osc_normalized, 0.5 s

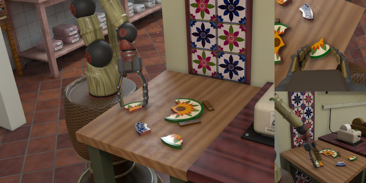R 331 -175 26, 22 -34 -92, -90 -44 -5, 83. Camera 1159 -1256 740, -54 72 -44, 83 55 -11

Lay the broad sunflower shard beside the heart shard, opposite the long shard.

[0.007, -0.003, 0.090, -0.002, 0.005, 0.014, -0.18]
